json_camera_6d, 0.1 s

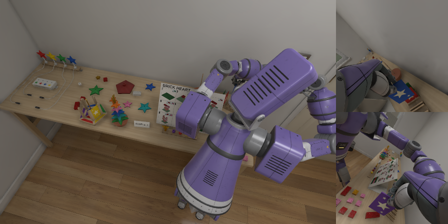R 567 -54 1054, -9 57 82, -92 -37 16, 0, tips 15 39 124, 24 52 126, 6 53 126, -10 42 56. L 467 -190 1309, -9 55 83, 82 51 -25, 0, tips 15 -40 124, 24 -54 125, 7 -54 125, -10 -41 61. Base. Camera 1909, 2 -59 -80
{"right": {"position": [0.567, -0.054, 1.054], "rotation": [-0.391, 0.734, -0.555, -0.916, -0.370, 0.157], "gripper": 0.000, "thumb": [0.015, 0.039, 0.124], "index": [0.024, 0.052, 0.126], "middle": [0.006, 0.053, 0.126], "ring": [-0.010, 0.042, 0.056]}, "left": {"position": [0.467, -0.190, 1.309], "rotation": [0.564, -0.659, 0.498, 0.821, 0.512, -0.253], "gripper": 0.000, "thumb": [0.015, -0.040, 0.124], "index": [0.024, -0.054, 0.125], "middle": [0.007, -0.054, 0.125], "ring": [-0.010, -0.041, 0.061]}, "base": [0.000, 0.000, 0.000]}

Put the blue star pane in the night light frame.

{"right": {"position": [0.567, -0.054, 1.054], "rotation": [-0.391, 0.734, -0.555, -0.916, -0.369, 0.158], "gripper": 0.000, "thumb": [0.017, 0.050, 0.121], "index": [0.023, 0.047, 0.124], "middle": [0.006, 0.047, 0.123], "ring": [-0.010, 0.042, 0.056]}, "left": {"position": [0.462, -0.219, 1.270], "rotation": [0.624, -0.623, 0.471, 0.777, 0.559, -0.289], "gripper": 0.000, "thumb": [0.016, -0.050, 0.121], "index": [0.023, -0.049, 0.124], "middle": [0.006, -0.050, 0.123], "ring": [-0.010, -0.041, 0.059]}, "base": [0.000, 0.000, 0.000]}
